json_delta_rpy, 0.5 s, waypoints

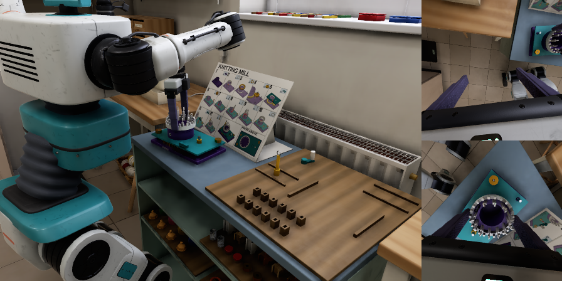R 449 8 818, 3 -6 -100, 91 40 0, 111. L 399 324 1007, 0 0 -100, 0 -100 0, 128. Base. Camera -358 -750 1236, 73 55 -41, 61 -79 1

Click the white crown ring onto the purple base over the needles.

{"right": {"position": {"x": 0.0, "y": 0.0, "z": -10.0}, "grip": 0.75}, "base": {"forward": 0.0, "left": -0.1, "turn_left": 0.0}}
